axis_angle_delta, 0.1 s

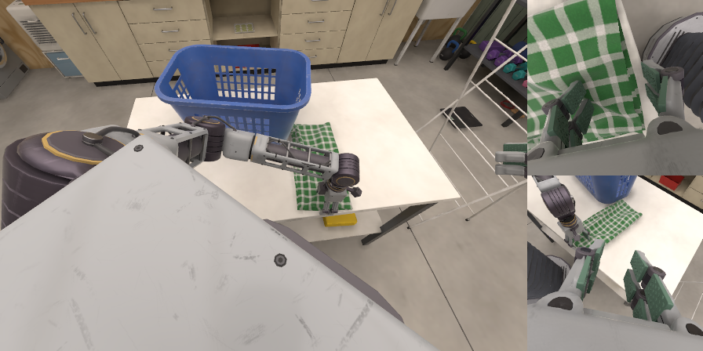R 623 -218 383, 14 73 -67, 95 -30 -13, 40. L 492 66 25, 4 3 -100, -79 -61 -5, 79. Camera 82 40 748, 42 33 -85, 61 -79 0

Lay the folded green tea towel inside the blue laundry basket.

right rotation: -0.99 -0.09 0.06 0.1
left position: 0.0 0.0 -0.3
